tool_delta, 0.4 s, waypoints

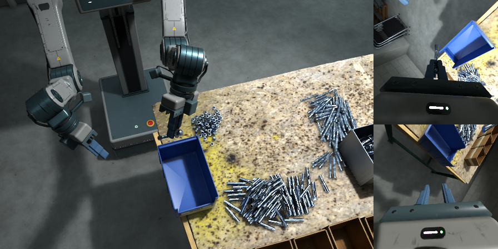R -247 845 389, 48 85 -23, 71 -53 -46, 32. L -35 782 421, -21 83 -52, 54 54 65, 8. Camera 1999, 0 87 50, 100 0 0

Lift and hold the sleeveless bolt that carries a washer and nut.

R534581419468512548500 L544424478525515439492
